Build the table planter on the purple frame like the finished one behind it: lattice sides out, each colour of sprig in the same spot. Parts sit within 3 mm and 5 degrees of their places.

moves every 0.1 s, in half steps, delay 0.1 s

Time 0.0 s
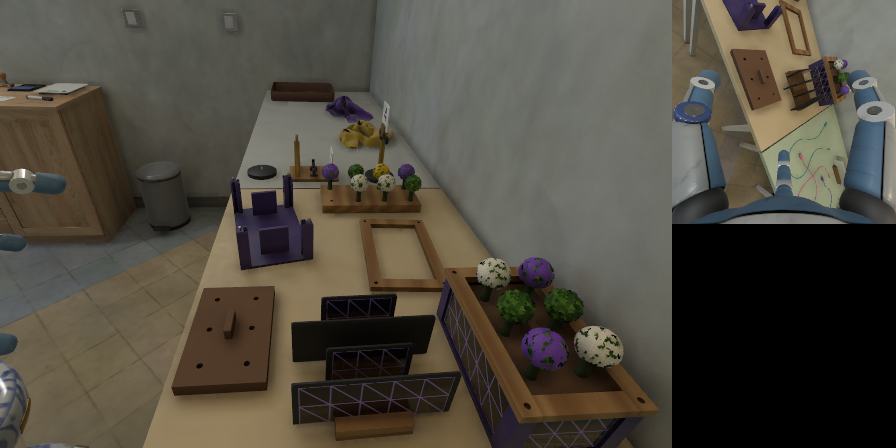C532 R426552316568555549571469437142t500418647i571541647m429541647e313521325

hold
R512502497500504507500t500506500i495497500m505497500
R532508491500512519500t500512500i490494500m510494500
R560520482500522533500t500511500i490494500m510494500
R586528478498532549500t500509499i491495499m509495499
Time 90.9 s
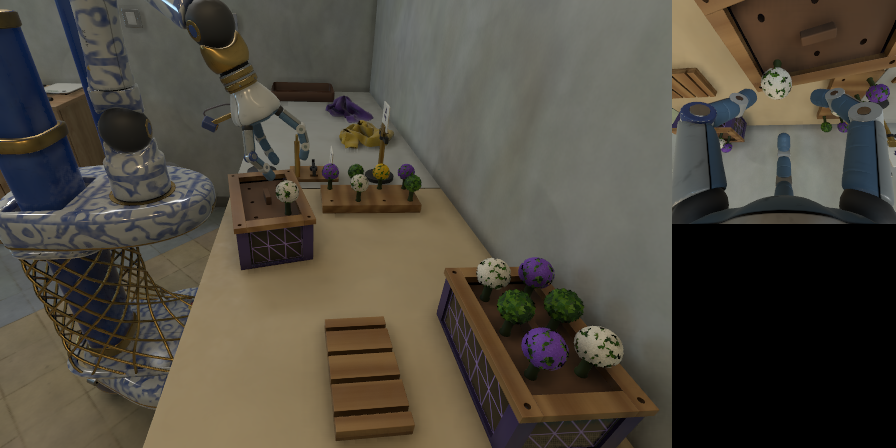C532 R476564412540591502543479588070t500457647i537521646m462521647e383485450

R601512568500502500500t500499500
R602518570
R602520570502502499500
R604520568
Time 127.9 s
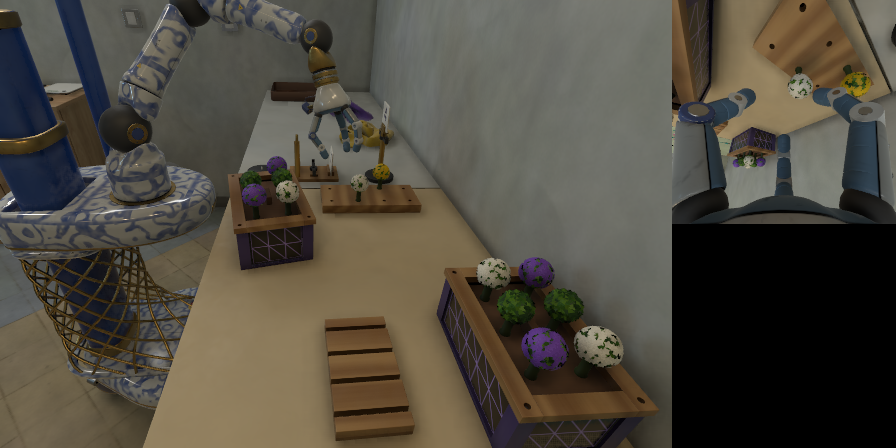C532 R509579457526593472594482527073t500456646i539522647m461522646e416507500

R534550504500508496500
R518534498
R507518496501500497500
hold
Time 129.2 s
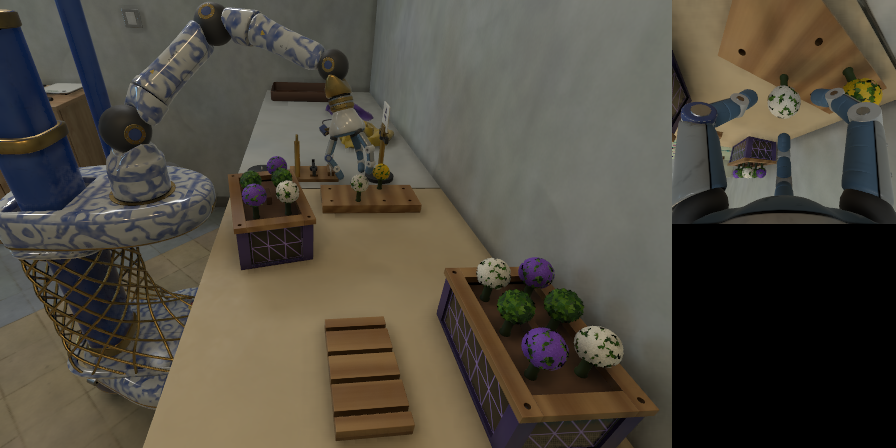C532 R515590456526592471595481523064t500460646i535520647m465520646e424514502

R508526490t500502500i497498499m502499500
R506518494t500505498i493496498m506496498
R503510498t500502500i498499500m503499500
Rt500503500i498499500
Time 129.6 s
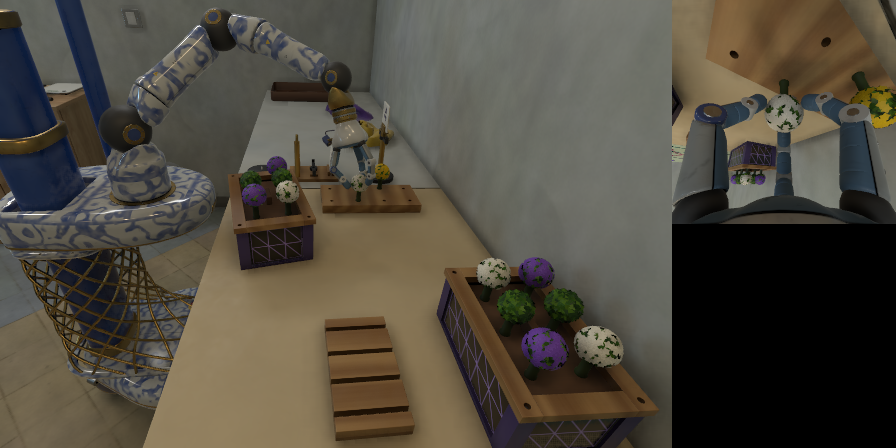C532 R517596454526592471595481523043t500470646i525515645m474515646e427517501

Rt500505499i495497499m506497499
Rt500508497i491494496m510494496
R500498500t500507498i491495497
R500486500t500505498i493496497m508495497
R499468498m507496498
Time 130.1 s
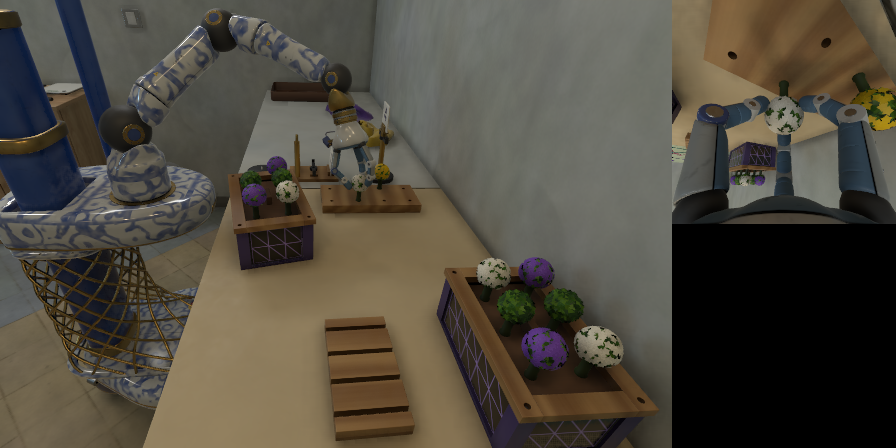C532 R517596454526592471595481523040t500473646i524514645m475515646e427517501

R496440498500502500500i494497498
R489416498t500504499m506496498
R468400492500504500500
R444398484500508500500e442446485
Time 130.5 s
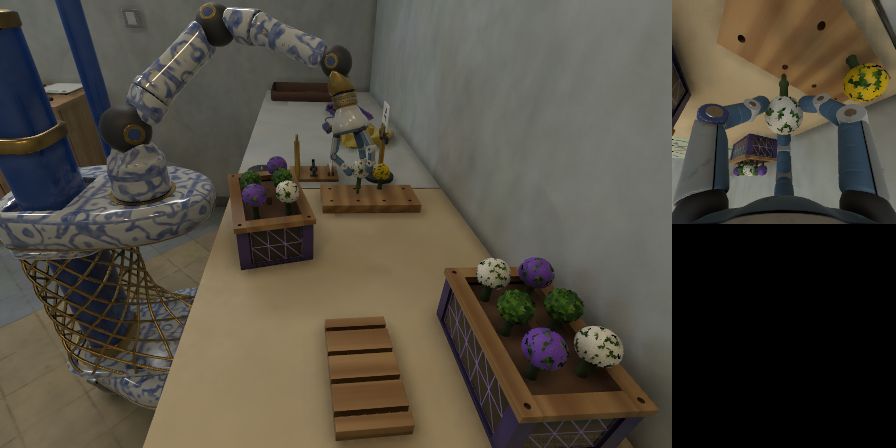C532 R515582453526592471595480522040t500473646i524514645m475514646e421510499

R418412477500510500500i495498499
R399428470500512500500
R389440469499514503500
R387448469499516503500
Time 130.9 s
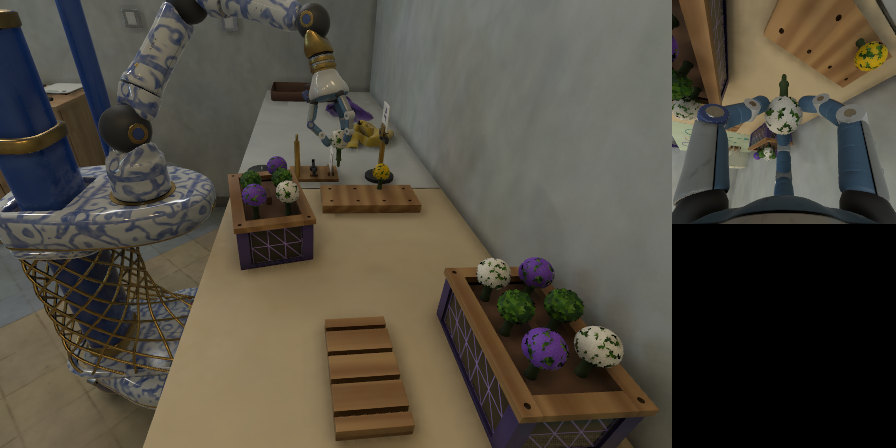C532 R497564448525592469597479516040t500473646i524514646m475514646e402498496

R384452468499516503500
R383454466499516503500e408480502
R386468467499516503500e419496522
R391488471498516501500e432508535
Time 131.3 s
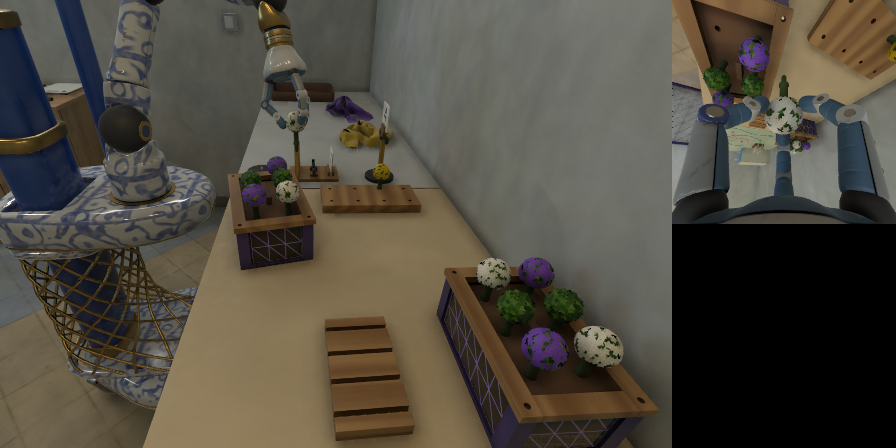C532 R475554442521592467598480506039t500473646i524514646m475514646e386493495

R407520474499514503500i495497498m507498498e448516538
R426550479499510503500
R452568486498506504500
R471572492498504501500
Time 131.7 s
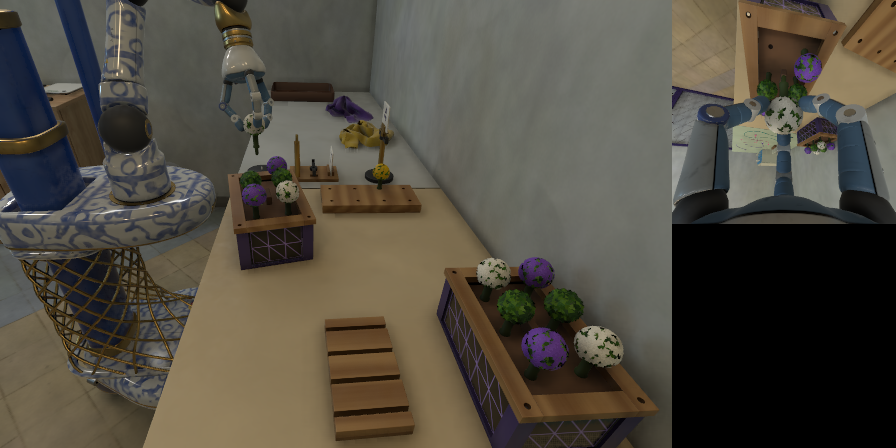C532 R455558437518592465598480497039t500473646i524514646m475514646e374495501

R486562497
R494546499
R498526501e509502503
hold
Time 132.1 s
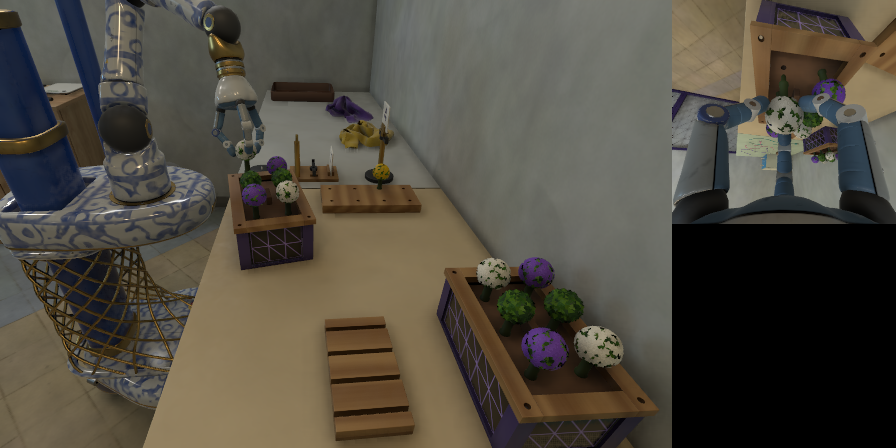C532 R451572436517592464598480496040t500473646i524514646m476515646e374496503

R500500500
Rm505496498
hold
hold
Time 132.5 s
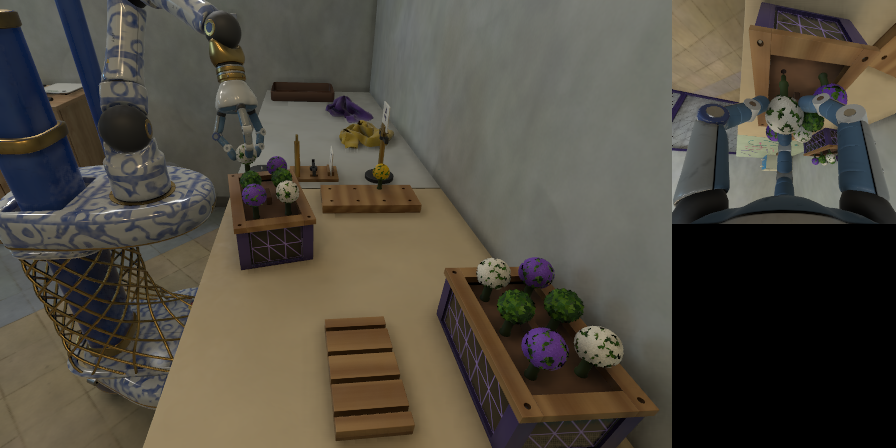C532 R451572436517592464598480496039t500473646i524514646m476515646e374496503

hold
R499502498
R499508498
R497510499
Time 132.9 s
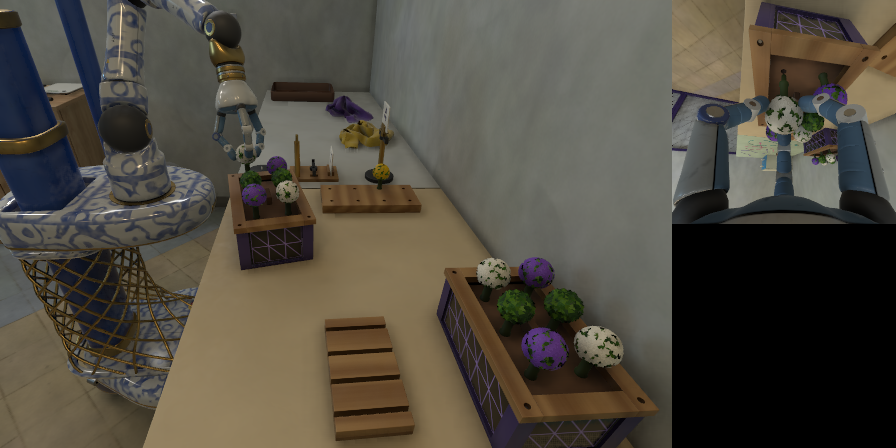C532 R451573435517592464598480496039t500473646i524514645m475514646e375496503

R497510499
R499510498
R501510494i494499498
R503508493
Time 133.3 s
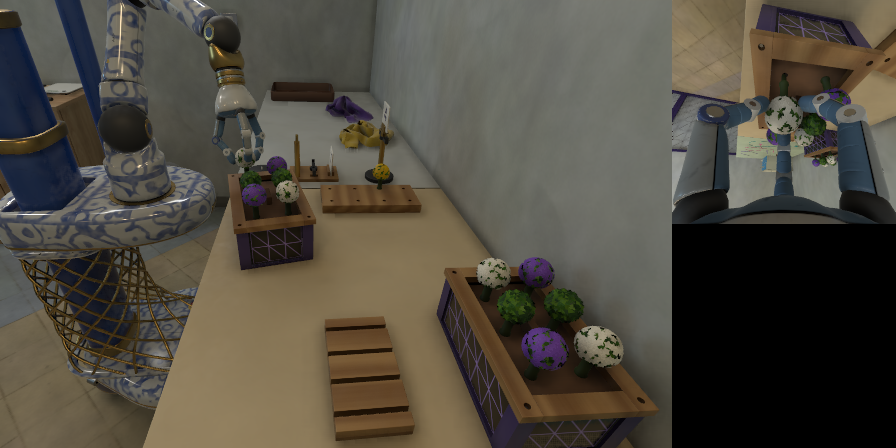C532 R451575435517592464598480496039t500473646i524513645m475514646e375495502

R503508493
R502508496
R502508499
R500508500
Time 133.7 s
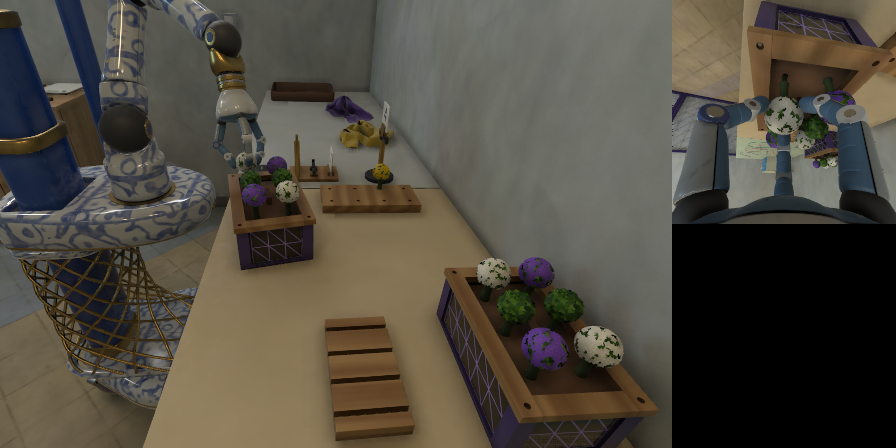C532 R451577434517592464598480496040t500473646i523515645m475514646e376495501

R499510498i496497499m507497498
R499512498
R502512499
R500510500
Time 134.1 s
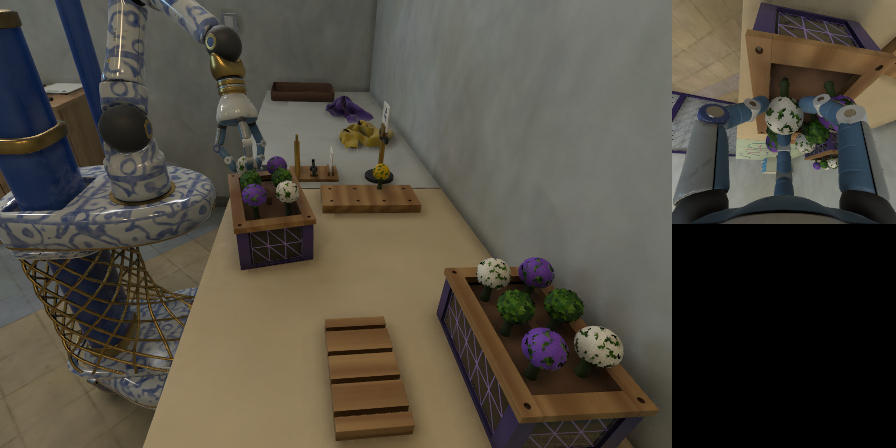C532 R451579434517592464598480496040t500473646i523514646m475515646e377494500

R499506498
hold
Ri495497498m505496498
hold
